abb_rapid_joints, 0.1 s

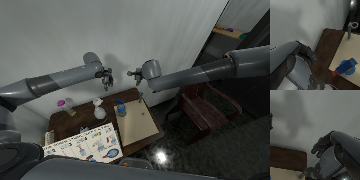R joints 104 52 -109 120 44 -49 111, 564 37 396, 6 19 -98, 99 12 9, 36, tips 17 20 124, 26 73 125, 6 73 125, -15 73 121. L joints 47 74 -51 117 69 -74 49, 545 238 342, -33 1 -94, -94 8 33, 50, tips 17 -13 123, 27 -80 125, 6 -80 124, -13 -40 67. Torso joints 821. Base. Head 6 49. Camera 128 8 803, 66 7 -75, 10 -100 0
T_ROB_R: MoveAbsJ [103.9,51.7,-108.8,119.7,44.1,-48.8,111.0], vmax, fine, tool0;
T_ROB_R: g_MoveTo 36.0;
T_ROB_R: Set_thumb [16.7,20.4,123.8];
T_ROB_R: Set_index [25.9,72.9,124.6];
T_ROB_R: Set_middle [5.6,72.8,124.8];
T_ROB_R: Set_ring [-14.9,73.4,121.2];
T_ROB_L: MoveAbsJ [47.2,74.0,-51.1,117.0,69.0,-74.4,49.1], vmax, fine, tool0;
T_ROB_L: g_MoveTo 50.4;
T_ROB_L: Set_thumb [17.0,-13.1,123.5];
T_ROB_L: Set_index [26.6,-80.1,124.9];
T_ROB_L: Set_middle [5.6,-79.9,124.2];
T_ROB_L: Set_ring [-13.1,-40.2,66.6];
Set_torso [820.8];
Set_base [0.0,0.0,0.0];
Set_head [5.7,48.6];

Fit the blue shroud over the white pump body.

Stop;
